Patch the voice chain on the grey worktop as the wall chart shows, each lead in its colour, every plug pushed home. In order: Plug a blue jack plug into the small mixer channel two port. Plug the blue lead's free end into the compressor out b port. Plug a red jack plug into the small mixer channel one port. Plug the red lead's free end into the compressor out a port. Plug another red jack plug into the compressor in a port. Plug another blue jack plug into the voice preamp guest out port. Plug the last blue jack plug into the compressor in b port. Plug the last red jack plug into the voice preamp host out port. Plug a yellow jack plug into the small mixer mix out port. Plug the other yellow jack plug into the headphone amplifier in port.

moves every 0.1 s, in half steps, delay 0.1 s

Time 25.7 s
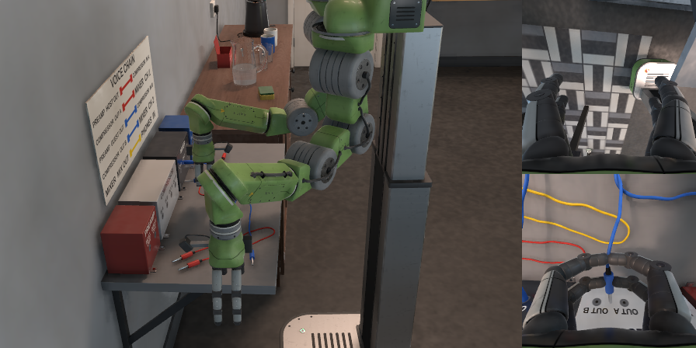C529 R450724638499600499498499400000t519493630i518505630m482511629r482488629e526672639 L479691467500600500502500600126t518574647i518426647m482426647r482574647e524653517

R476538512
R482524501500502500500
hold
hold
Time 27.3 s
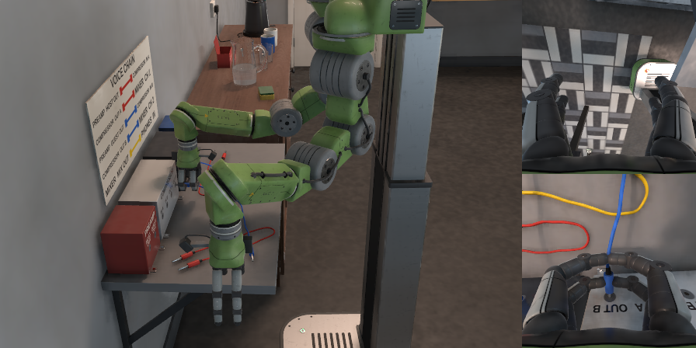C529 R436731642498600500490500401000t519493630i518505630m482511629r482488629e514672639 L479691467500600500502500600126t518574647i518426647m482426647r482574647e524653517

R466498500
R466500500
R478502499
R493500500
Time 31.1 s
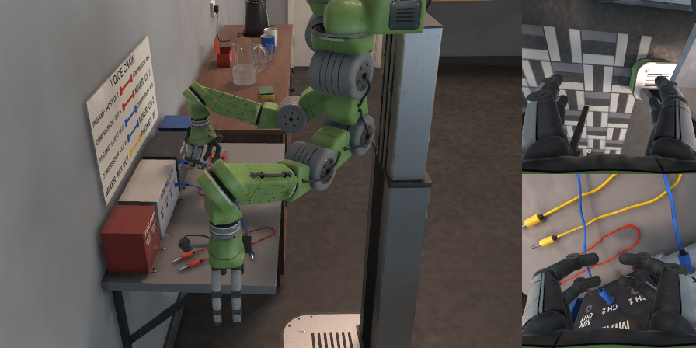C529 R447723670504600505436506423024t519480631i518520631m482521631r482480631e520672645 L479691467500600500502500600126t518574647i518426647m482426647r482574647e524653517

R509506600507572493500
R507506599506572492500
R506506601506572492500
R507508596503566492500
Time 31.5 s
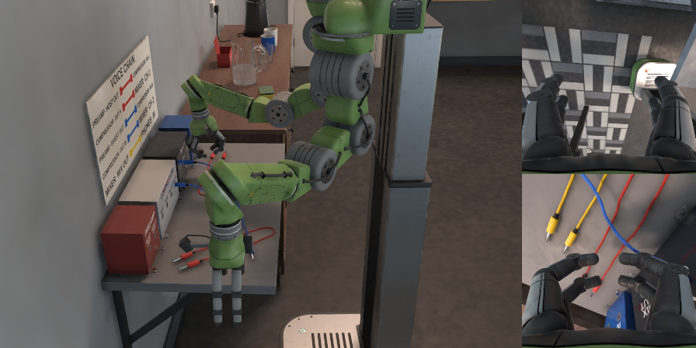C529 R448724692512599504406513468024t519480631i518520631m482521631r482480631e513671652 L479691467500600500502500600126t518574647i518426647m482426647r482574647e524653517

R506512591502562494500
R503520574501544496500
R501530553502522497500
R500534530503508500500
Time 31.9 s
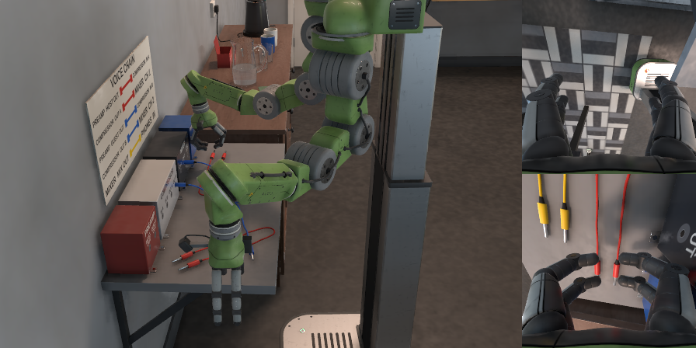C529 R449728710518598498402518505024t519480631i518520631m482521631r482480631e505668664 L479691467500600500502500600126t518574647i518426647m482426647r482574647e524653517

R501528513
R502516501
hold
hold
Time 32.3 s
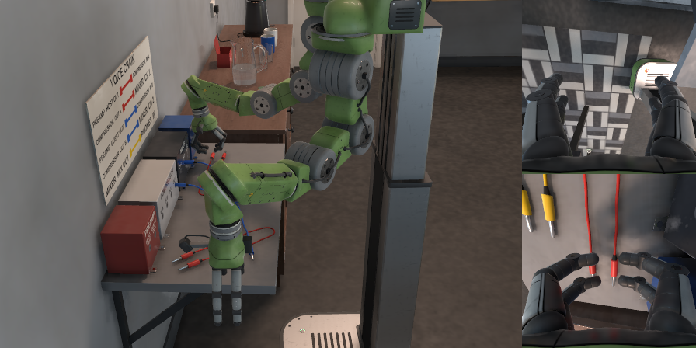C529 R448733714518598499402518508024t519480631i518520631m482521631r482480631e503668667 L479691467500600500502500600126t518574647i518426647m482426647r482574647e524653517

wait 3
R505498496
hold
hold
R504510495500502503500
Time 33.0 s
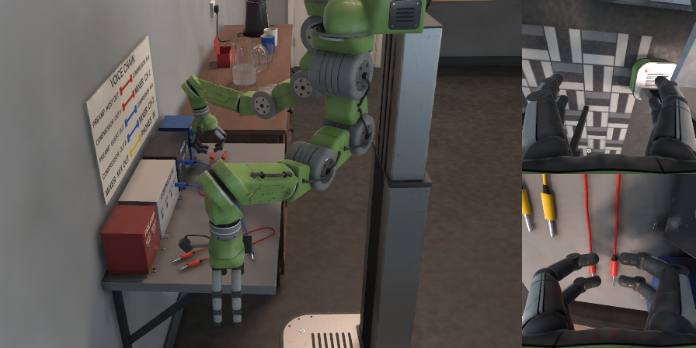C529 R448733714517598499402517508024t519480631i518520631m482521631r482480631e503669667 L479691467500600500502500600126t518574647i518426647m482426647r482574647e524653517

R502522494501504506500
R502532494500504507500
R504536495501504506500
R505532496502504504500
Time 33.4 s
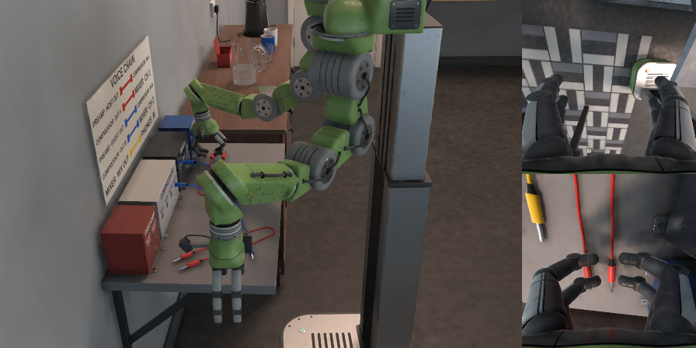C529 R448739714514599498401514510024t519480631i518520631m482521631r482480631e504671666 L479691467500600500502500600126t518574647i518426647m482426647r482574647e524653517

R505524494
R505512494
hold
hold
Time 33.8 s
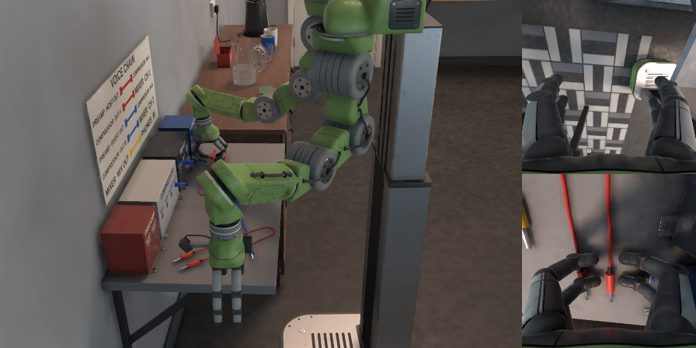C529 R448743714513599499401513512024t519480631i518520631m482520631r482480631e505673666 L479691467500600500502500600126t518574647i518426647m482426647r482574647e524653517

hold
hold
Rt500505500i500495500m500495500r500505500
hold
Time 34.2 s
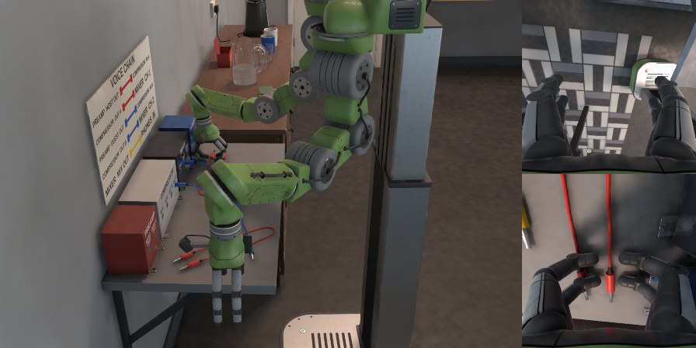C529 R448743714512599499401512512024t519480631i518520631m482520631r482480631e505673666 L479691467500600500502500600126t518574647i518426647m482426647r482574647e524653517

Ri500495500m500495500r500505500
Rt500503500i500495500m500495500r500505500
Rt500503500i500495500m500495500r500505500
Rt500503500i500495500m500495500r500505500
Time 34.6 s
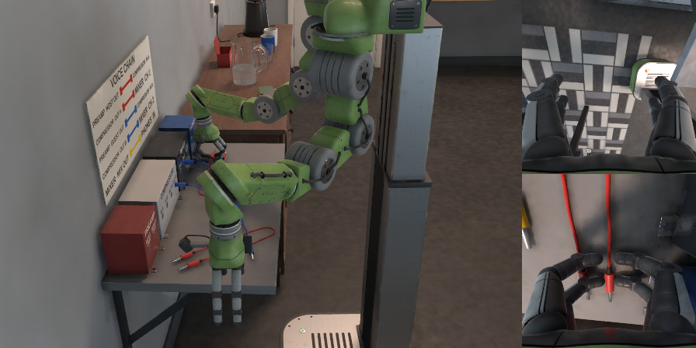C529 R448743714512599499401513512010t519486631i518513631m482514631r482487631e505673666 L479691467500600500502500600126t518574647i518426647m482426647r482574647e524653517

Rt500504500i500495500m500500499r500500499
R505500496t500504500i500495500m500500499r500500499
Rt500504500i500495500
Rt500504500i500495500
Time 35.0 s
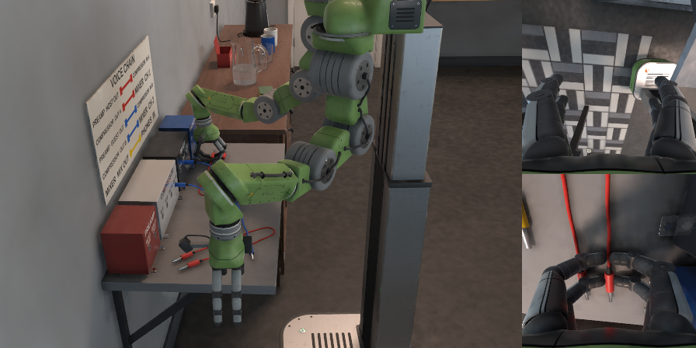C529 R448743714512599499401512512001t519490631i518508631m482514631r482487631e505673666 L479691467500600500502500600126t518574647i518426647m482426647r482574647e524653517

Rt500504500i500494500
Rt500505499i500494499
Rt500504497i500494496m500495498r500505498
Rt500511491i500483488m500484491r500516491
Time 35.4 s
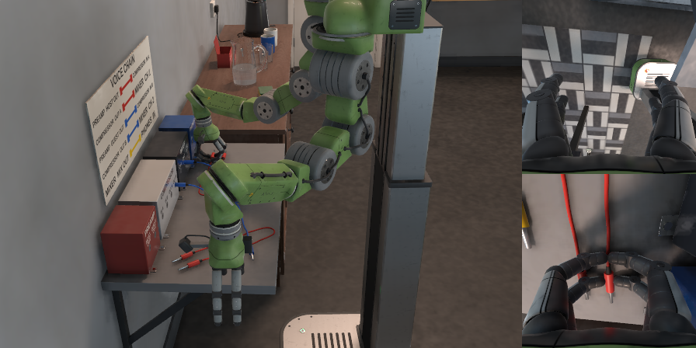C529 R448743714512599499401512512000t519492633i518506633m482514631r482487631e505673666 L479691467500600500502500600126t518574647i518426647m482426647r482574647e524653517

Rt500517485i500475478m500476483r500525483
Rt500519484i500472476m500474481r500526480
hold
hold
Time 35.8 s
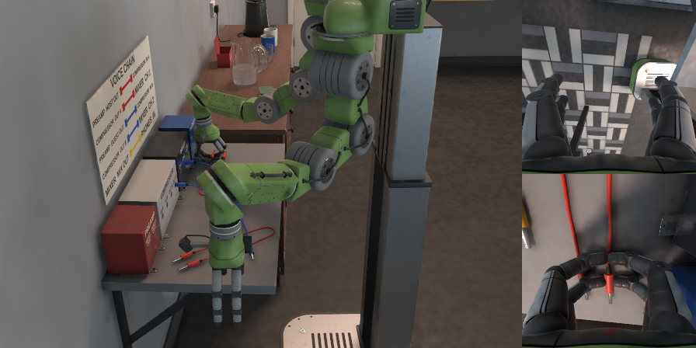C529 R448743714512599499401512512000t519493631i518506631m482511630r482488630e505673666 L479691467500600500502500600126t518574647i518426647m482426647r482574647e524653517

R504478495
R504454495
R509430491
R519418484500496500500
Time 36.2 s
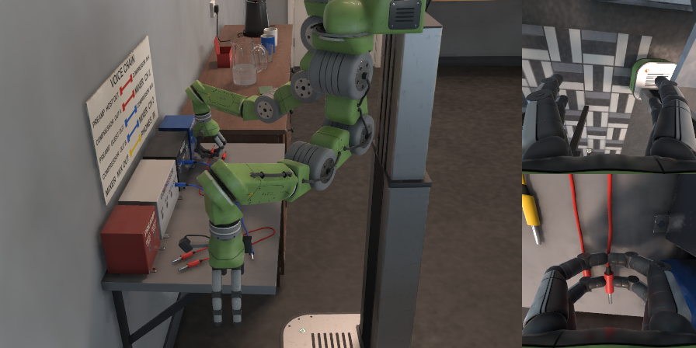C529 R448737714512599499401512512000t519493631i518506631m482511630r482488630e505672666 L479691467500600500502500600126t518574647i518426647m482426647r482574647e524653517

R541428468500486500500
R562450451500472500500
R569472436499450502500
R562486429499430502500
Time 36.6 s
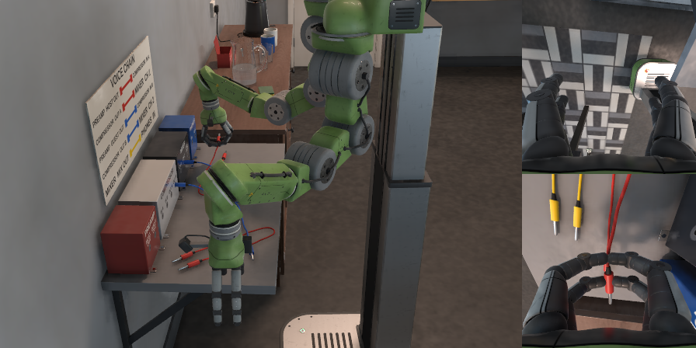C529 R459723705509600502401509491000t519493631i518506631m482511630r482488630e518673657 L479691467500600500502500600126t518574647i518426647m482426647r482574647e524653517

R547496418499420502500
R532500412496418502500
R515502407496416502500
R499502406496418502500
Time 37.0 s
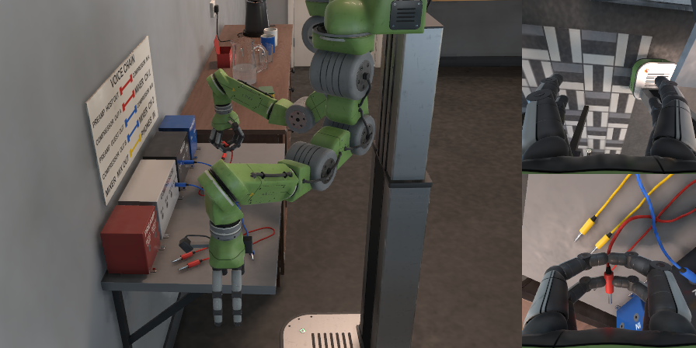C529 R466721691504600504418506443000t519493631i518506631m482511630r482488630e529674649 L479691467500600500502500600126t518574647i518426647m482426647r482574647e524653517

R481502410494418501500
R468502415493420503500
R453506422493422503500
R446512431494430501500
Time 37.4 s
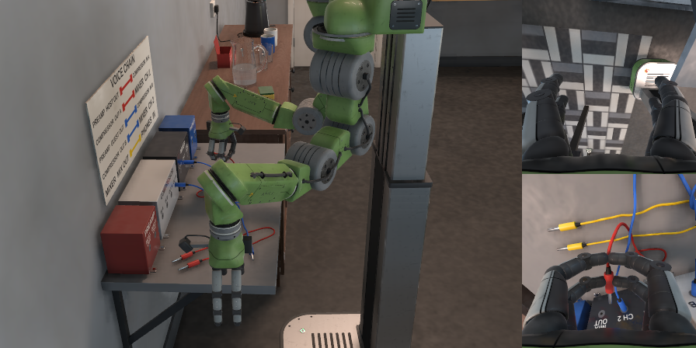C529 R461721673500600503464503407000t519493631i518506631m482511630r482488630e534674644 L479691467500600500502500600126t518574647i518426647m482426647r482574647e524653517

R447524454494454501500
R456536475497478500500
R470536490
R482526497499500502500
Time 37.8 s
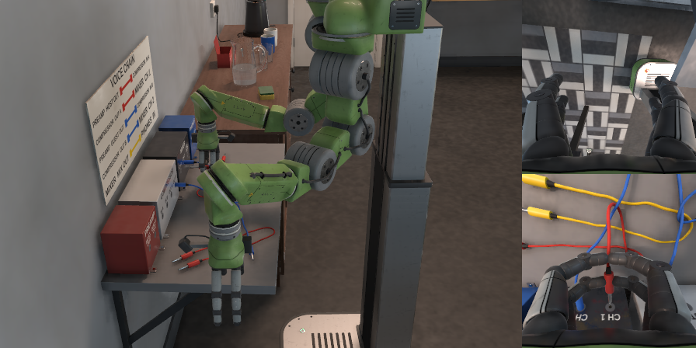C529 R450728665500600501494501400000t519493631i518506631m482511630r482488630e525675644 L479691467500600500502500600126t518574647i518426647m482426647r482574647e524653517

R491514499
hold
hold
hold
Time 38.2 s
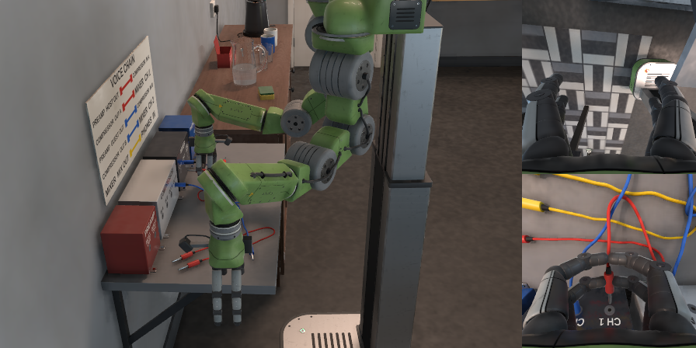C529 R448730665500600500493500400000t519493631i518506631m482511630r482488630e524675644 L479691467500600500502500600126t518574647i518426647m482426647r482574647e524653517

hold
hold
R490500497500502497500
R477500498501504496500
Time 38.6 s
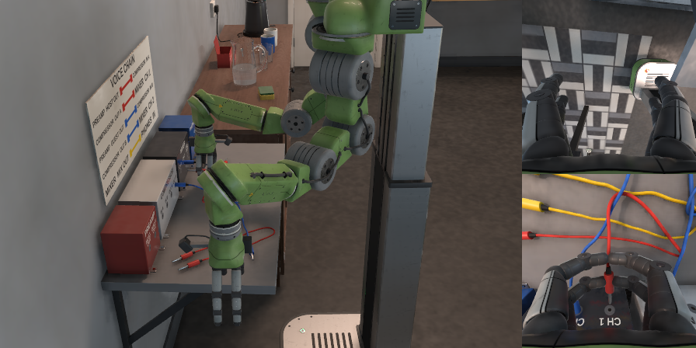C529 R448730665500600500493500400000t519493631i518506631m482511630r482488630e524675644 L479691467500600500502500600126t518574647i518426647m482426647r482574647e524653517

R471500499
R473502500 L496508495
R473500500500500500500
R474500498
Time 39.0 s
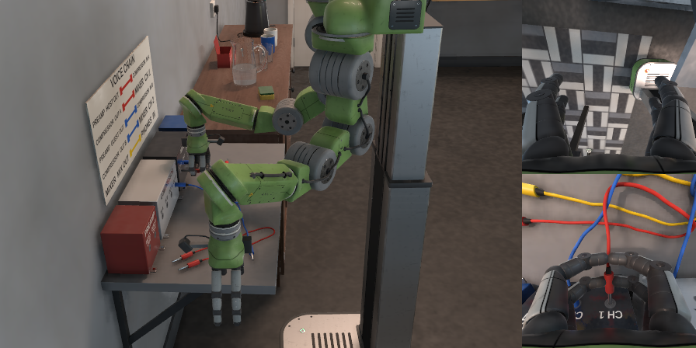C529 R442730665502600500491500400000t519493631i518506631m482511630r482488630e518674645 L479691467500600500502500600126t518574647i518426647m482426647r482574647e524653517

R474500498
R471498499
R468498499
R466496500
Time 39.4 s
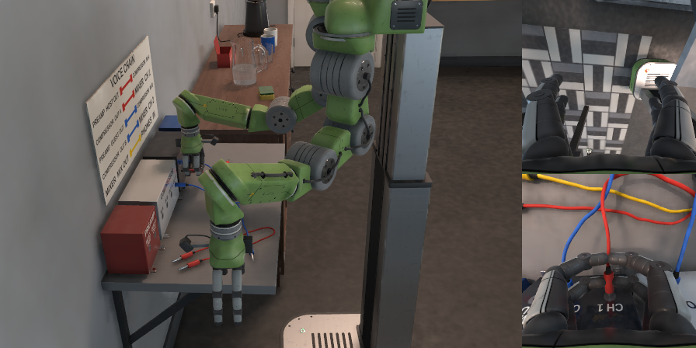C529 R437730666502600499491500400000t519493631i518506631m482511630r482488630e511672646 L479691467500600500502500600126t518574647i518426647m482426647r482574647e524653517

R470498500
hold
R494498498
R502498497
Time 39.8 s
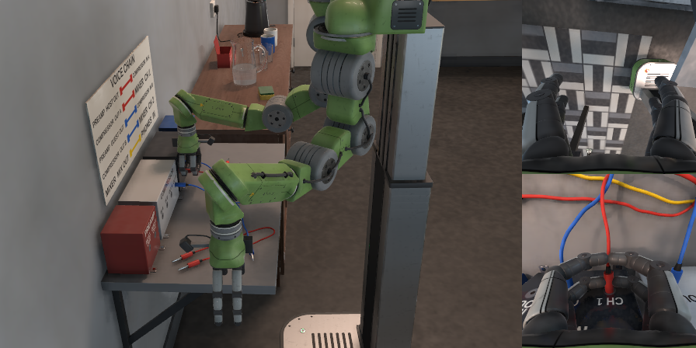C529 R435730666502600500491500400000t519493631i518506631m482511630r482488630e509672647 L479691467500600500502500600126t518574647i518426647m482426647r482574647e524653517

R502498497
R502500497
hold
hold
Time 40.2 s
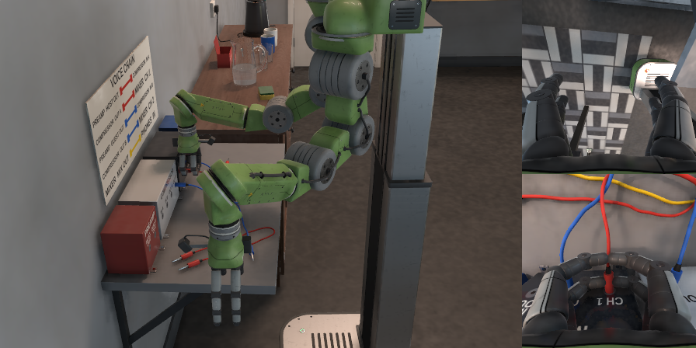C529 R435730666502600500491500400000t519493631i518506631m482511630r482488630e510672646 L479691467500600500502500600126t518574647i518426647m482426647r482574647e523653517

Rt500516487i500475479m500477483r500524483
Rt500505494i500489490m500489492r500512492
Rt500492499i500507498m500503499r500498499
Rt500488501i500514500m500509501r500492501
Rt499487502i500516501m500510502r500491501
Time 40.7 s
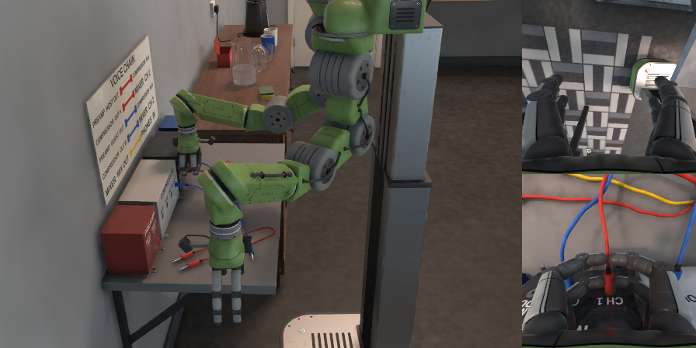C529 R435730666501600500491500400003t519489630i518508629m482513629r482487630e510672646 L479691467500600500502500600126t518574647i518426647m482426647r482574647e524653517

Rt500493500i500510501
Rt500498499i500503500m500503500r500497500
Rm500500499r500501500
R508490496t500501500m500499500r500501500
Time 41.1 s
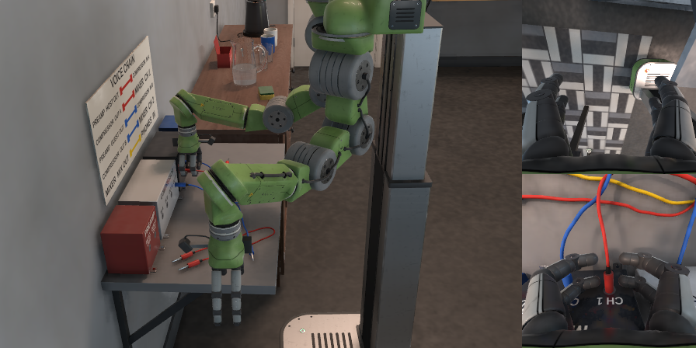C529 R435730666501600500491500400025t519479630i518521631m482521631r482479631e510672646 L479691467500600500502500600126t518574647i518426647m482426647r482574647e524653517

R521474495
R542464501500506500500
R569464508501516498500
R573474518504536498500
